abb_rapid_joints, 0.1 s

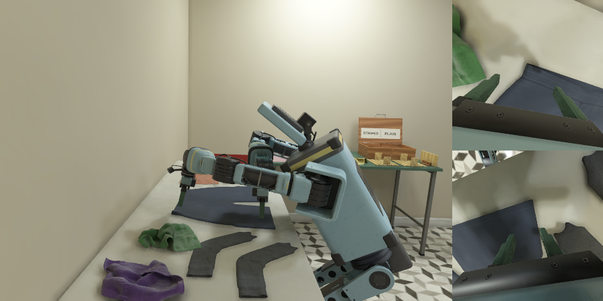R joints 139 -4 -96 111 -77 78 -79, 303 90 69, 0 -1 -100, -22 98 0, 50. L joints 132 9 -102 56 -90 82 -110, 691 102 77, 22 11 -97, 39 -92 -1, 110. Torso joints 313. Base. Camera 19 1419 597, 32 -93 -19, -94 -33 3
T_ROB_R: MoveAbsJ [139.5,-4.3,-95.9,111.2,-76.8,77.9,-79.4], vmax, fine, tool0;
T_ROB_R: g_MoveTo 50.2;
T_ROB_L: MoveAbsJ [132.1,9.4,-102.0,56.1,-90.1,82.0,-110.3], vmax, fine, tool0;
T_ROB_L: g_MoveTo 110.0;
Set_torso [313.3];
Set_base [0.0,0.0,0.0];

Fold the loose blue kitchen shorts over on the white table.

T_ROB_R: MoveAbsJ [138.8,-5.0,-96.8,110.9,-77.7,77.3,-79.1], vmax, fine, tool0;
T_ROB_L: MoveAbsJ [131.0,9.3,-102.5,56.0,-91.0,80.7,-110.6], vmax, fine, tool0;
T_ROB_L: g_MoveTo 72.7;
Set_base [0.0,-0.2,0.0];
